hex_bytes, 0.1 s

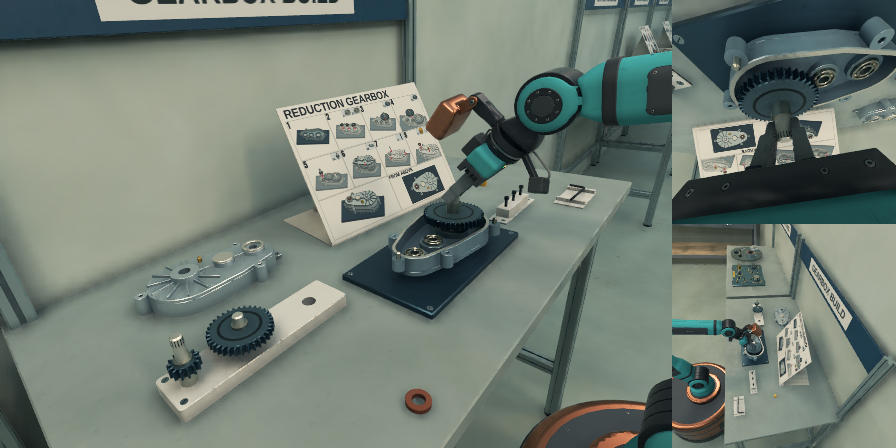R 195 276 679, -48 76 43, -67 0 -74, 19. Camera 382, -4 42 91, 100 8 0

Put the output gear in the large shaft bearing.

81F807825800800800FEF
